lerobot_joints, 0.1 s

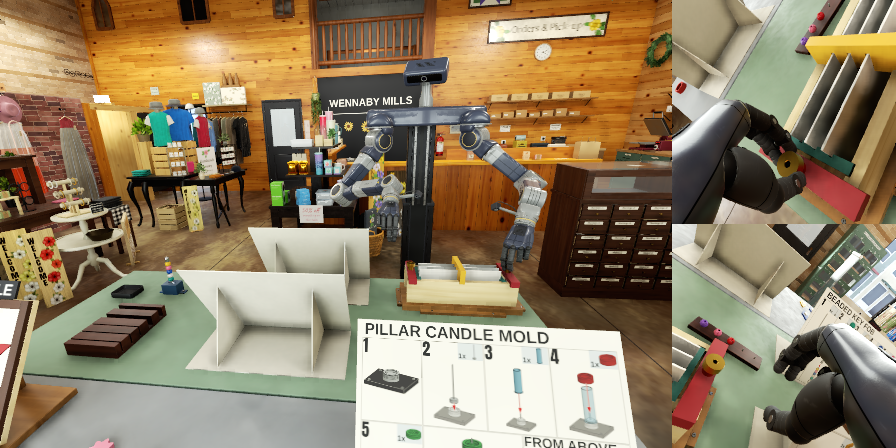R joints 57 38 -94 109 -8 -67 58, 530 -149 1057, 35 -3 -94, 93 -8 35, 35, tips 14 22 124, 24 72 125, 6 72 125, -10 40 66, -21 39 60. L joints 52 54 -79 73 64 -53 -20, 581 230 988, 0 0 -100, -83 56 0, 17, tips 20 -30 124, 24 -64 125, 5 -60 124, -9 -41 57, -21 -41 52. Torso joints 751. Base. Camera 1590 -179 1446, -94 -15 -30, -15 99 -3
{"right_j1.pos": 56.8, "right_j2.pos": 37.8, "right_j3.pos": -94.4, "right_j4.pos": 108.7, "right_j5.pos": -8.0, "right_j6.pos": -67.3, "right_j7.pos": 57.9, "right_grip.pos": 36, "right_thumb_x.pos": 14.4, "right_thumb_y.pos": 22.0, "right_thumb_z.pos": 123.8, "right_index_x.pos": 23.7, "right_index_y.pos": 71.6, "right_index_z.pos": 125.0, "right_middle_x.pos": 6.4, "right_middle_y.pos": 71.7, "right_middle_z.pos": 124.9, "right_ring_x.pos": -9.9, "right_ring_y.pos": 39.8, "right_ring_z.pos": 66.1, "right_little_x.pos": -21.4, "right_little_y.pos": 38.6, "right_little_z.pos": 59.6, "left_j1.pos": 52.3, "left_j2.pos": 53.7, "left_j3.pos": -78.9, "left_j4.pos": 73.4, "left_j5.pos": 64.0, "left_j6.pos": -53.3, "left_j7.pos": -19.9, "left_grip.pos": 18, "left_thumb_x.pos": 20.0, "left_thumb_y.pos": -30.1, "left_thumb_z.pos": 123.8, "left_index_x.pos": 23.7, "left_index_y.pos": -64.3, "left_index_z.pos": 125.2, "left_middle_x.pos": 5.1, "left_middle_y.pos": -60.0, "left_middle_z.pos": 124.1, "left_ring_x.pos": -9.4, "left_ring_y.pos": -41.1, "left_ring_z.pos": 57.1, "left_little_x.pos": -21.2, "left_little_y.pos": -40.7, "left_little_z.pos": 51.8, "t1.pos": 750.8, "forward.pos": 0.0, "left.pos": 0.0, "turn_left.pos": 0.0}

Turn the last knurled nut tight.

{"right_j1.pos": 57.0, "right_j2.pos": 37.8, "right_j3.pos": -94.5, "right_j4.pos": 108.8, "right_j5.pos": -8.0, "right_j6.pos": -67.3, "right_j7.pos": 57.9, "right_grip.pos": 36, "right_thumb_x.pos": 14.5, "right_thumb_y.pos": 21.9, "right_thumb_z.pos": 123.9, "right_index_x.pos": 23.7, "right_index_y.pos": 71.6, "right_index_z.pos": 125.1, "right_middle_x.pos": 6.5, "right_middle_y.pos": 72.0, "right_middle_z.pos": 124.7, "right_ring_x.pos": -10.0, "right_ring_y.pos": 39.9, "right_ring_z.pos": 65.8, "right_little_x.pos": -21.1, "right_little_y.pos": 38.6, "right_little_z.pos": 59.6, "left_j1.pos": 50.3, "left_j2.pos": 55.2, "left_j3.pos": -77.1, "left_j4.pos": 68.6, "left_j5.pos": 74.2, "left_j6.pos": -56.3, "left_j7.pos": -36.7, "left_grip.pos": 2, "left_thumb_x.pos": 14.3, "left_thumb_y.pos": -57.9, "left_thumb_z.pos": 112.7, "left_index_x.pos": 21.6, "left_index_y.pos": -48.3, "left_index_z.pos": 119.6, "left_middle_x.pos": 5.4, "left_middle_y.pos": -49.5, "left_middle_z.pos": 118.8, "left_ring_x.pos": -9.9, "left_ring_y.pos": -41.6, "left_ring_z.pos": 56.7, "left_little_x.pos": -21.0, "left_little_y.pos": -41.1, "left_little_z.pos": 51.7, "t1.pos": 750.8, "forward.pos": 0.0, "left.pos": -0.2, "turn_left.pos": 0.0}
